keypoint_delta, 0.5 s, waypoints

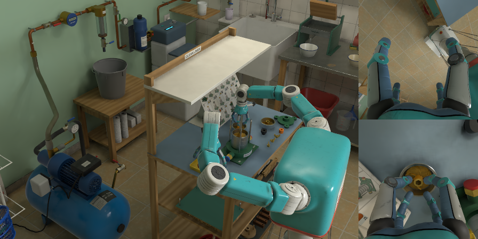R 368 1427 2154, 1 100 2, -38 3 -93, 37, tips 0 -25 124, 23 0 123, 0 25 123, -25 0 123. L 134 1174 1462, 0 100 0, 47 0 88, 126, tips 0 73 123, 73 0 123, 0 -73 123, -73 0 123. Base. Camera 1486, 0 55 84, 100 0 0

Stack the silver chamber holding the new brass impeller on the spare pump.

R545484520467505486465490478t500500499i502500500m500501500r498500500 L501500500 B499500500
